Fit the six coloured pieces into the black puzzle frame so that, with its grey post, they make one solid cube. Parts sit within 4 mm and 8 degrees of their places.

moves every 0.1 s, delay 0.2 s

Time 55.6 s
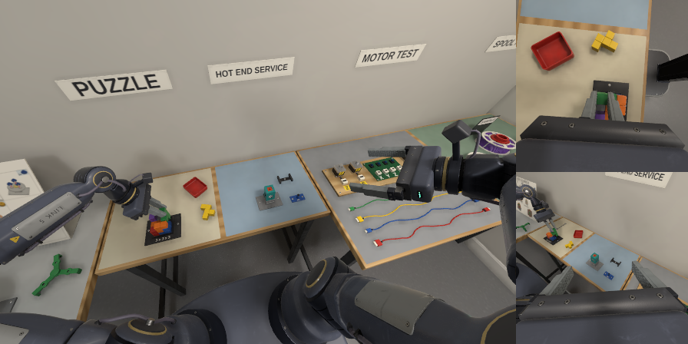C549 R559584325435552555559488580110e542535240 L415651332538592511527500404018e367585253

L500505499
L500505499
L500504499
L500504499
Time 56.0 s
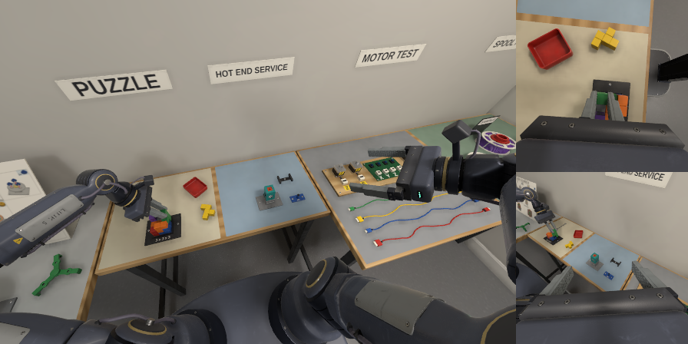C549 R559584325435552555559488580110e542535240 L415653332538592511527500404018e367586253

L500505499
L501505499
L501503500
L501501500e501498501
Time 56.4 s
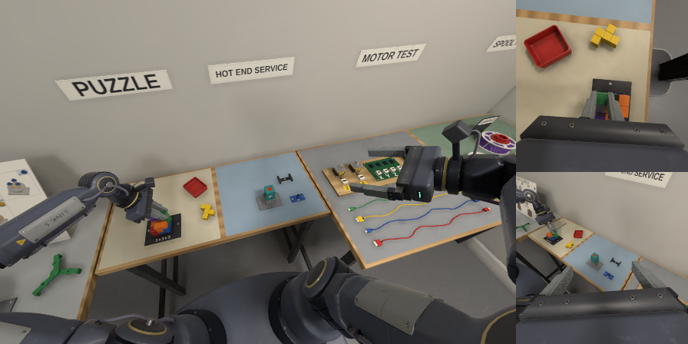C549 R559584325435552555559488580110e542535240 L415656332538592511527500404018e366587254

hold
hold
L501500499500500500510
L501500499500500500508
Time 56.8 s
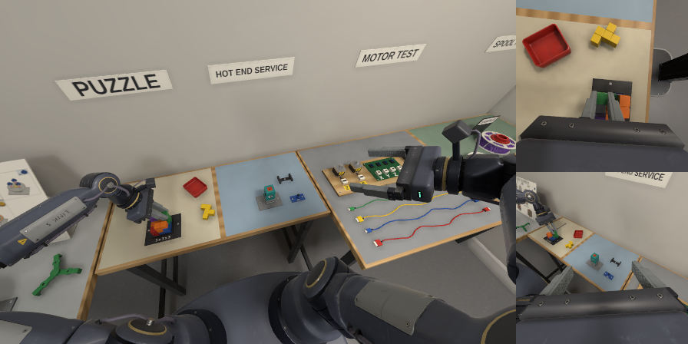C549 R559584325435552555559488580110e542535240 L415656332538592511527500404018e367587254

hold
hold
L500498500
L497490499
L494483498
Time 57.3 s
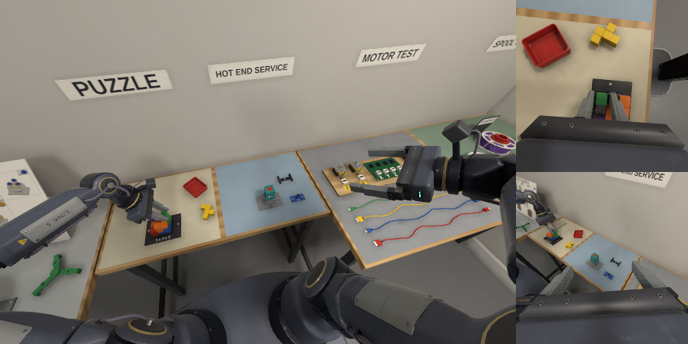C549 R559584325435552555559488580110e542535240 L415656332538592511527500404026e366587254

L495487498e505486496
Le508481500
L501497499500501500540e508483501
L501484497500501500540e506486497
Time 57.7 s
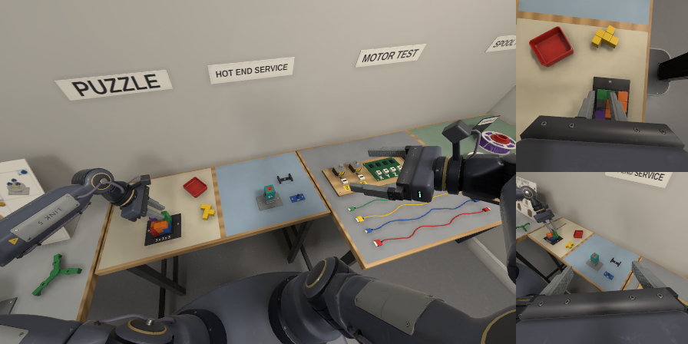C549 R559584325435552556559488580110e542535240 L413651332538592511527500404026e369581252

L501469493499500502540e507484491
L508468478499501505540e512474482
L517476462498504509540e519465475
L520482453497505513535e526460472
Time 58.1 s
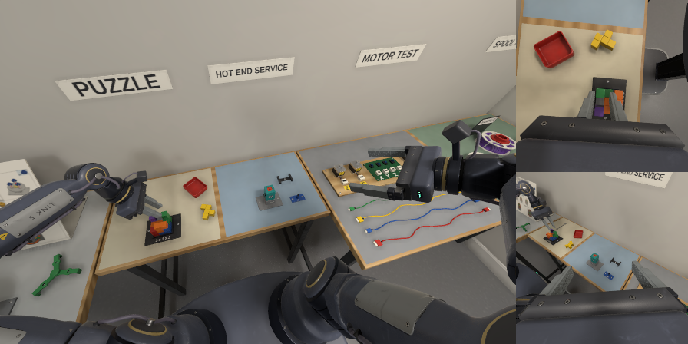C549 R559584325435552555559488580110e542535240 L415641327535593509526500403045e373573248

L521485451496506515500e532458473
L520486451497506516500e537459472
L520486451497506516500e539465471
L520488453497505514500e528479473
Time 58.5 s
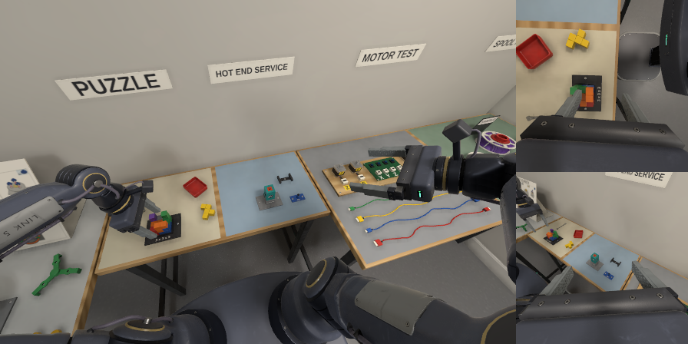C549 R559584325435552555559488580110e542535240 L423634307514599503517501402080e386554236

L520489457497504511500e507498478
L521493471498503507500e504498491
L527500489499502504500
L525504503
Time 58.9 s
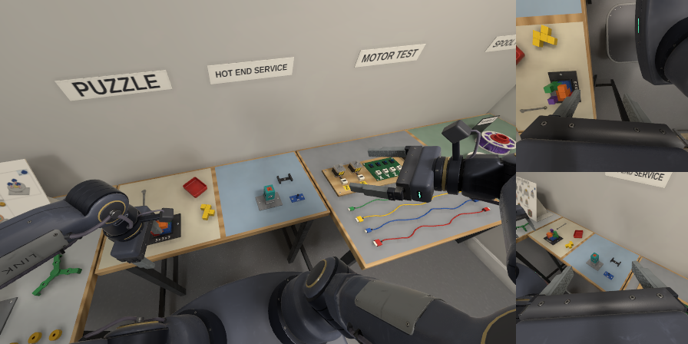C549 R559584325435552555559488580110e542535241 L431630291497600500512500401080e394549227

L514504510500501500500
L505504511500502499500
L502504512
L501503513501501499500e543484504
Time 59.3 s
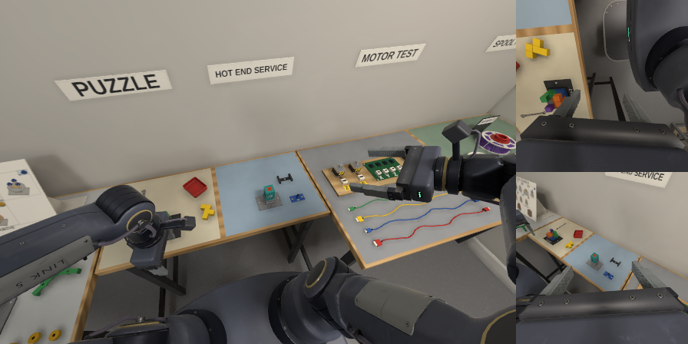C549 R559584325435552556559488580110e542535241 L439632292495600499509499400080e409539231

L502503514e531490508
L502505513e519494513
L502506512500501499500e514495515
L503505513500502500500e512496516
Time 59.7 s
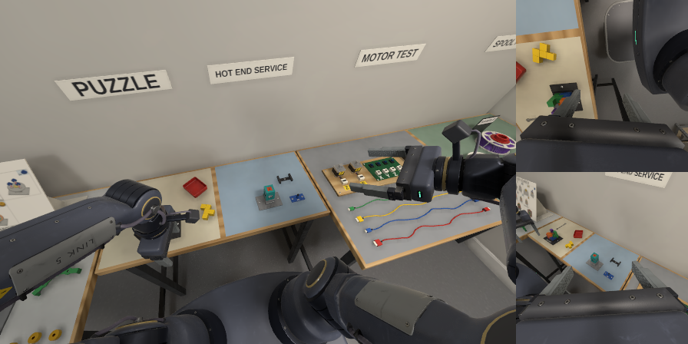C549 R559584325435552556559488580110e542535241 L440633298495600500508500400080e424534235

L504506516500503500500e508498521
L504508520500503499500e504500525
L504508521500503499500e503501526
L504508521501503499500e502502525
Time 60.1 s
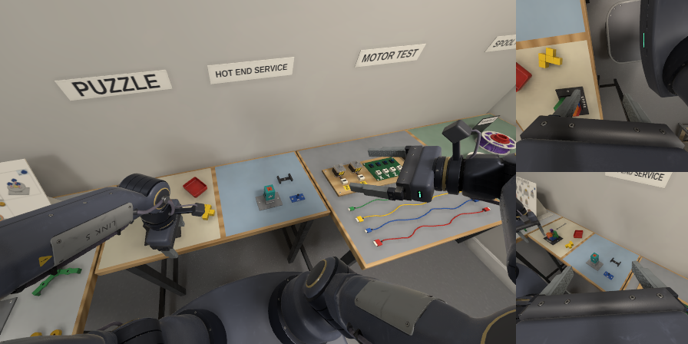C549 R559584325435552556559488580110e542535241 L441637305496600499504499400080e428533244

L506511529501504499500e503504534
L508516541500506498500e504509547
L509520548500507498500e505514553
L510520550501507498500e504518552
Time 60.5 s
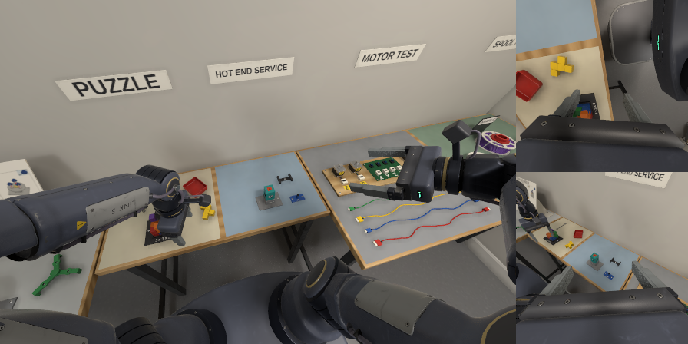C549 R559584325435552556559488580110e542535241 L444641316497600500499500400080e430535260

L509522544501506499500e499520547
L507525535500504499500e494522542
L504526522500502499500e492520532
L502524510e492516522
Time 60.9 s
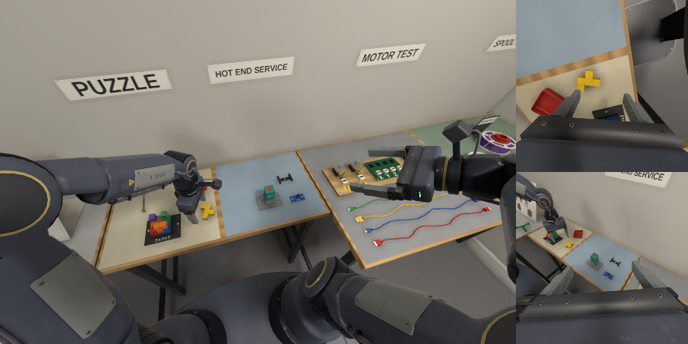C549 R559584325435552556559488580110e542535240 L448652338500600499489499401080e430544281

L500517503e494509512
hold
hold
L500499498
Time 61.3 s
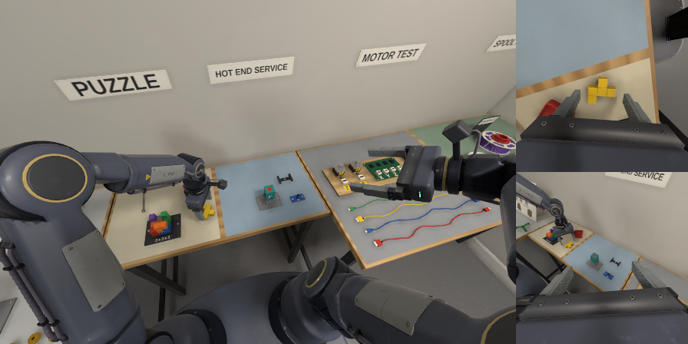C549 R559584325435552555559488580110e542535240 L449660341500600499488499401080e427548287

hold
hold
hold
hold
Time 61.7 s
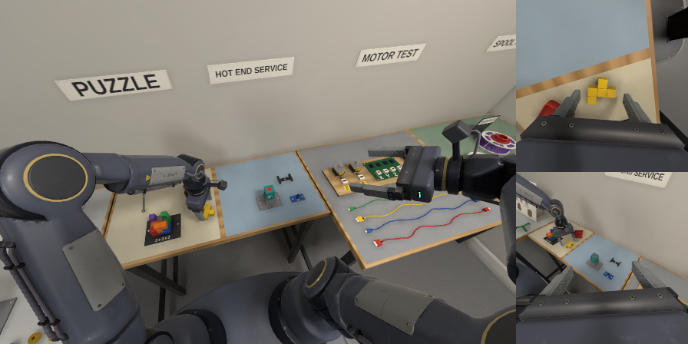C549 R559584325435552555559488580110e542535240 L449660341500600499488499401080e427548287

hold
L499508499e495505504
L499516499e492509509
L499517499e493510510
L500513499e495507508
L500507499
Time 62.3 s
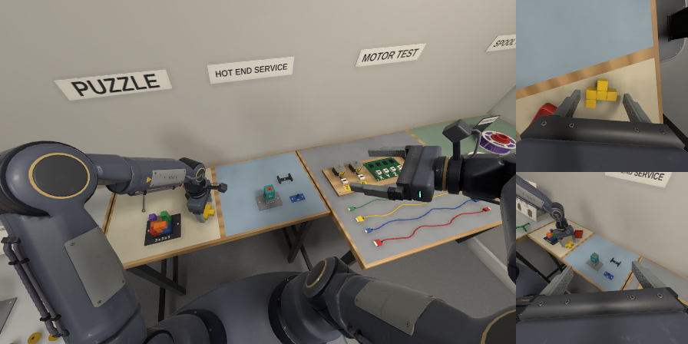C549 R559584325435552555559488580110e542535240 L448665341500600499488499401080e425551290

L500501499
hold
L500499499501500500474
L500500499
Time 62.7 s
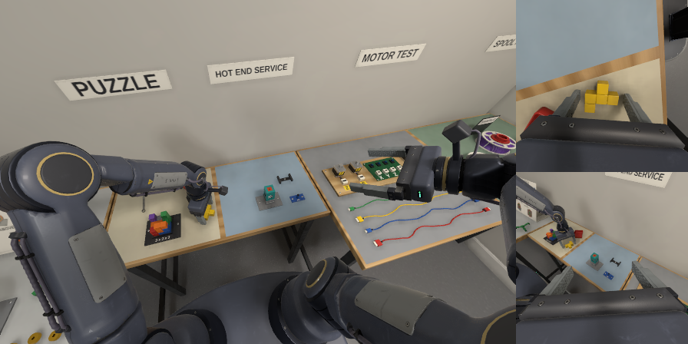C549 R559584325435552555559488580110e542535240 L448667340500600499488499401080e424552291

Le495502501
hold
hold
hold
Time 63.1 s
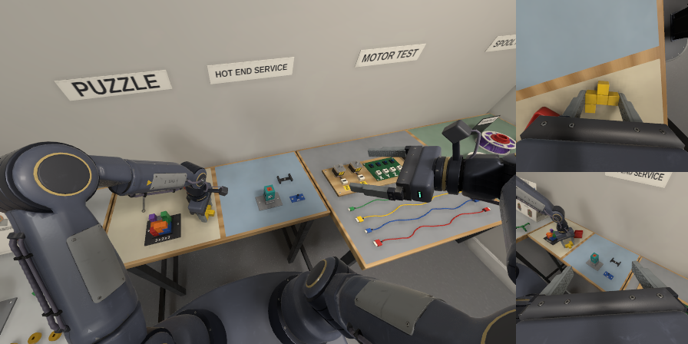C549 R559584325435552555559488580110e542535240 L448667340500600500488500401059e423553291

L500500499500500500493
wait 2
L500489499500500500504e494498495
L500479499500498500500e489495489
L499472499500492500500e490493485
L497470498500485500500e491492484
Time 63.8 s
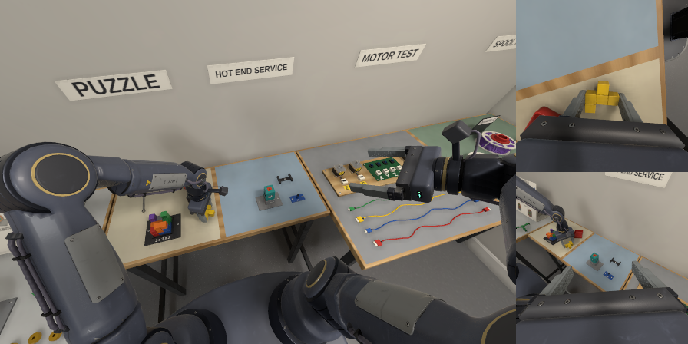C549 R559584325435552555559488580110e542535240 L448663340500600500489500401058e421552289

L494471497500477500500
L490474496500470500500
L486479494500467500500e496491482
L482482492500466500500e491493482
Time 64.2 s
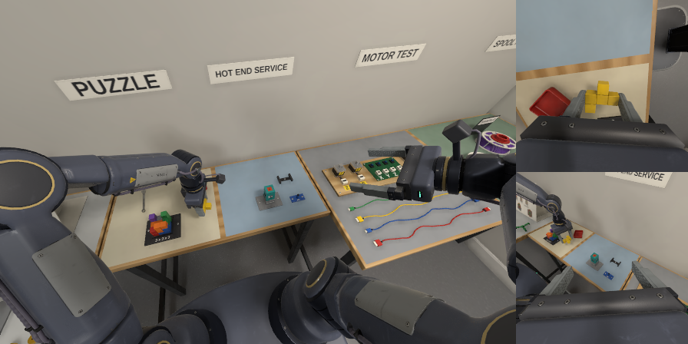C549 R559584325435552555559488580110e542535240 L446651340500600500522500402059e419547281

L478487490500467500500e493493482
L477491490500467500500e497492483
L476495490500467500500
L475497490500467500500
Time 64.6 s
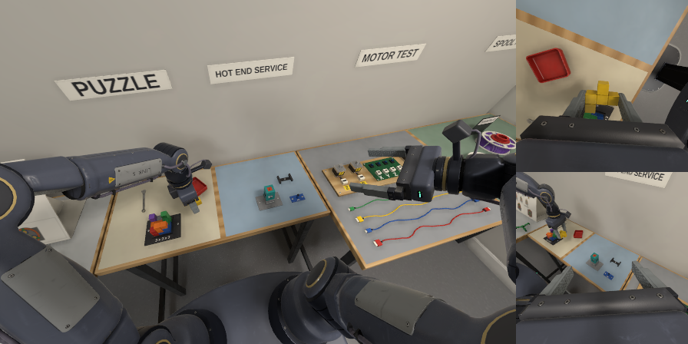C549 R559584325435552555559488580110e542535240 L438645337500600500562500422059e416544274

L475498489500466500500
L475499489500467500500
L475499490500467500500
L475498490500467501500
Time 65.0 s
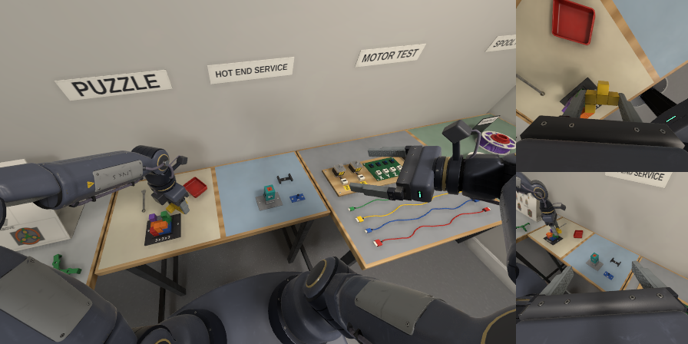C549 R559584325435552555559488580110e542535240 L428644332500600500592500462059e415542268

L477498490500469501500
L478499490500473500500
L479502491500480500500
L481506492500486500500
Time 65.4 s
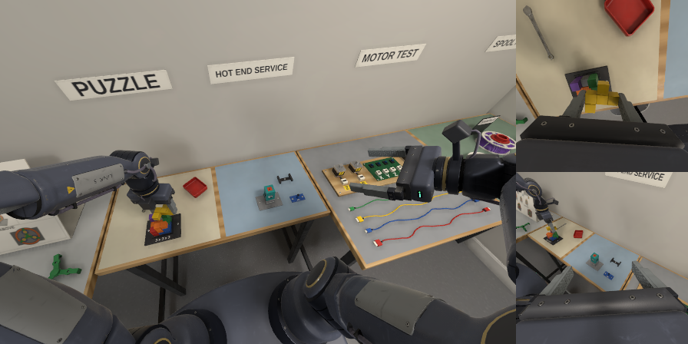C549 R559584325435552555559488580110e542535240 L417644328500600500600500509059e414541264

L488510495500493500500
L495513497
L499509499
hold
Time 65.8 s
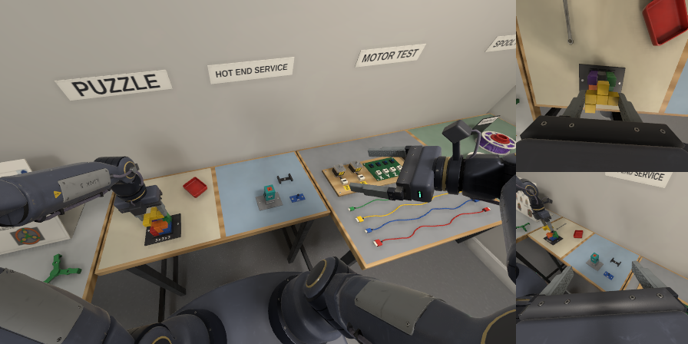C549 R559584325435552555559488580110e542535240 L410648326500600500596500527059e413541264

hold
L500499499
L500500499e496501499
L500502499e495502500
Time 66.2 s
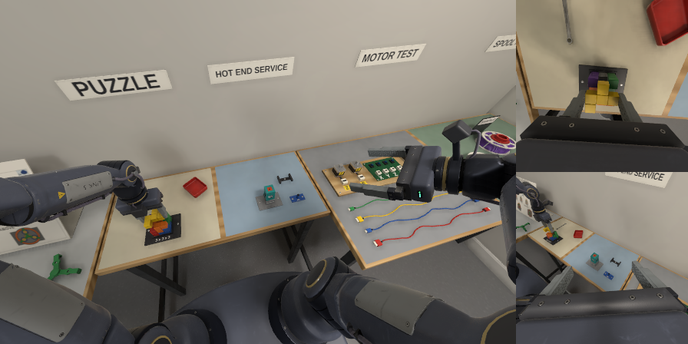C549 R559584325435552555559488580110e542535240 L410649326500600500596500526059e413542265

L501504500e496503502
L501504500e496503502
L500504499e495503502
L500505499
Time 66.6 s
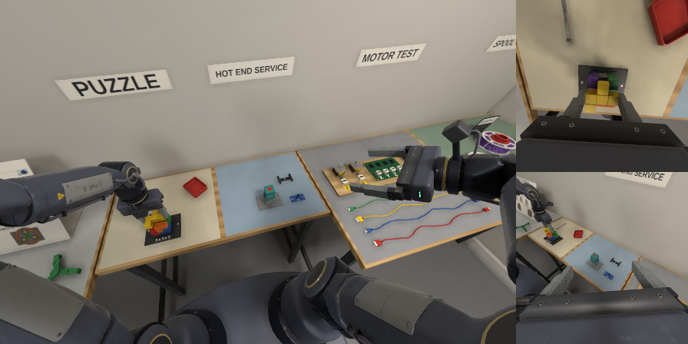C549 R559584325435552555559488580110e542535240 L410650326500600500596500526059e411543265

L500505499
L500505499
L500504499
L500504499
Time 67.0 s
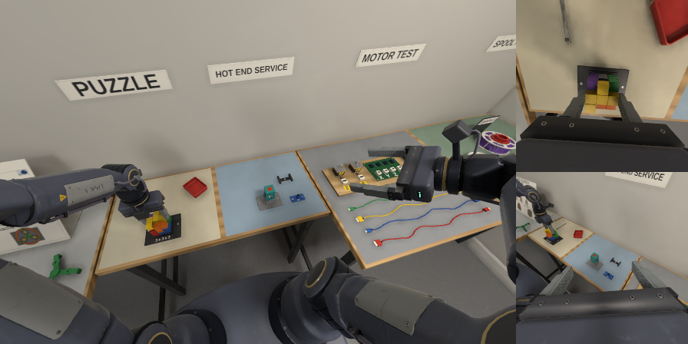C549 R559584325435552555559488580110e542535240 L410653326500600500596500526059e410544266

L500504499
L500505499
L500505500
hold
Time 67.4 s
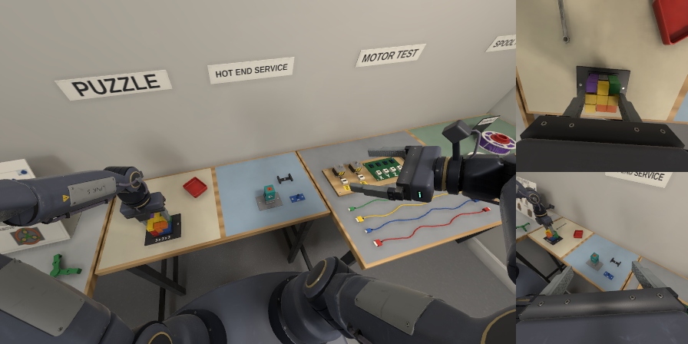C549 R559584325435552555559488580110e542535240 L410655326500600500596500526059e409544268

hold
hold
hold
L501500499
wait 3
L501500499500500500510
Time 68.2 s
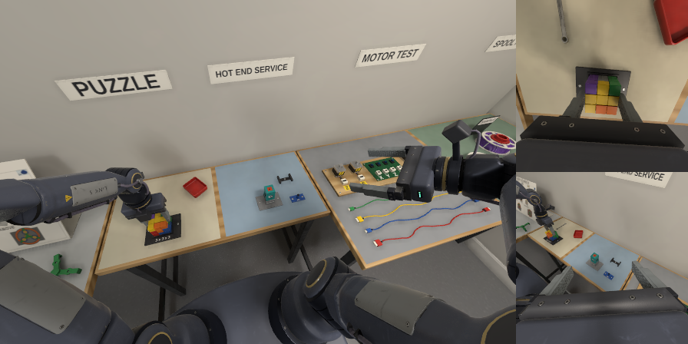C549 R559584325435552555559488580110e542535240 L410656326500600500596500526059e409544268

L501500499500500500508
hold
hold
hold
hold
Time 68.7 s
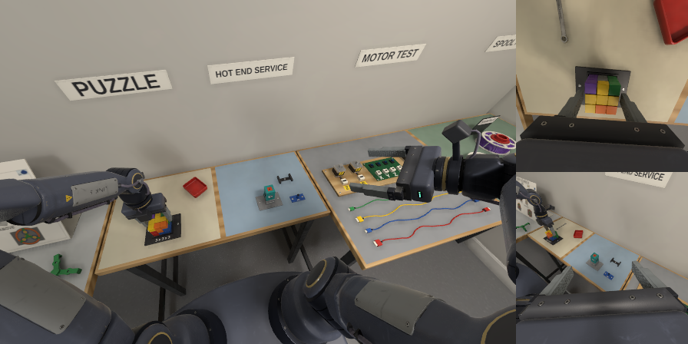C549 R559584325435552555559488580110e542535240 L410656326500600500596500526067e409544268

L500495500
L500487500
L500479499502500500533
L500474498506500502500
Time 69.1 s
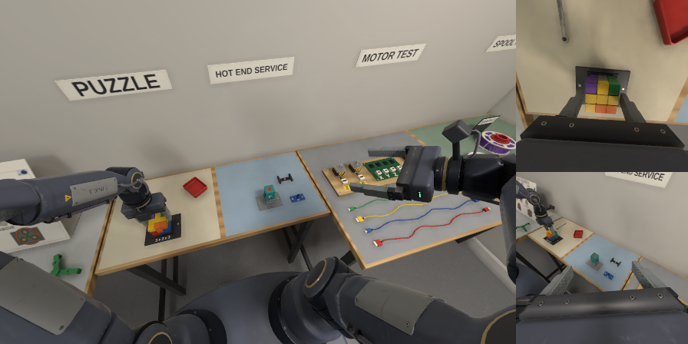C549 R559584325435552555559488580110e542535240 L410654326500600500596500526067e410544267

L501471497512500503500
L501469497517500504500
L501470497518500505500
L501476497514500504500
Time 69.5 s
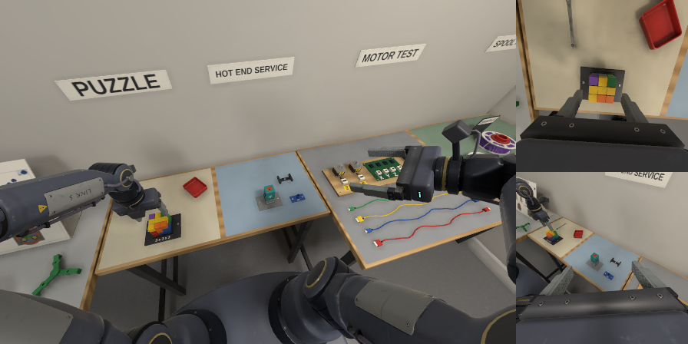C549 R559584325435552555559488580110e542535240 L410641325496599516596500526086e412538251

L501484498508500502500
hold
hold
hold
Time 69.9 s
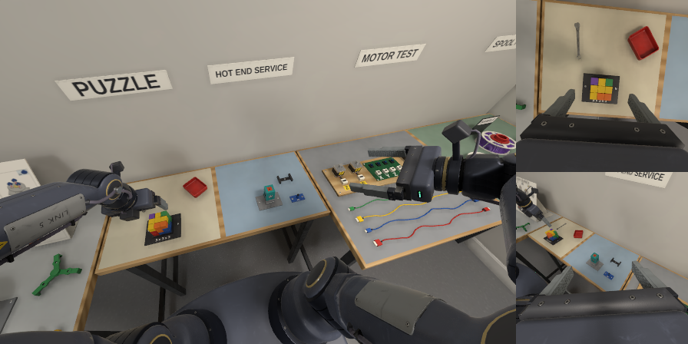C549 R559584325435552555559488580110e542535241 L411634325492595530596500526100e414537241

L500499499
L500499499
hold
hold
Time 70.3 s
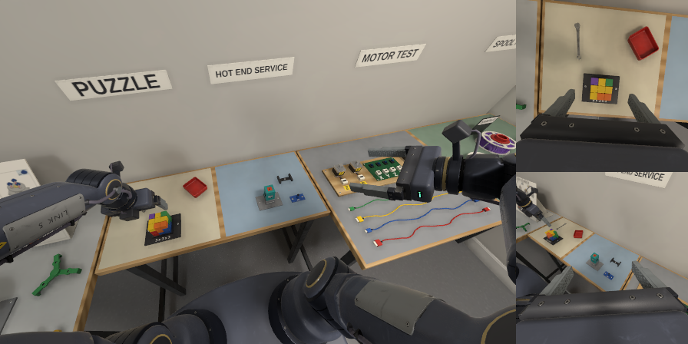C549 R559584325435552556559488580110e542535240 L411634325492595529596500526100e414537241

hold
hold
hold
hold
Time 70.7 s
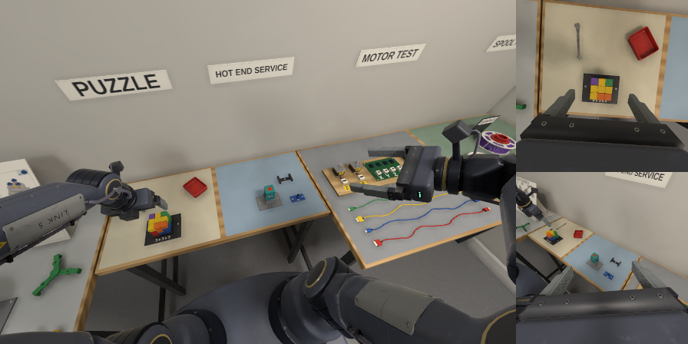C549 R559584325435552556559488580110e542535240 L411634325492595529596500526100e414537241

hold
hold
hold
hold
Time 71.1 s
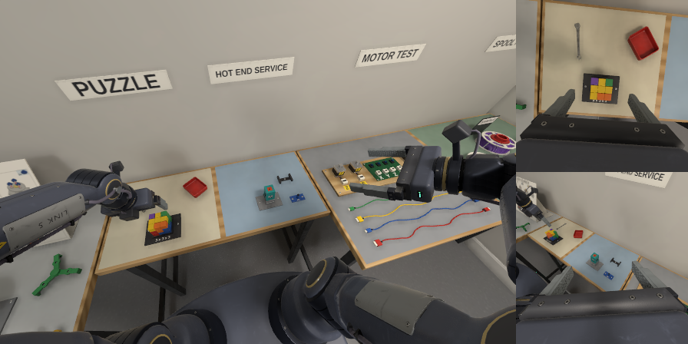C549 R559584325435552556559488580110e542535240 L411634325492595529596500526100e414537241

done
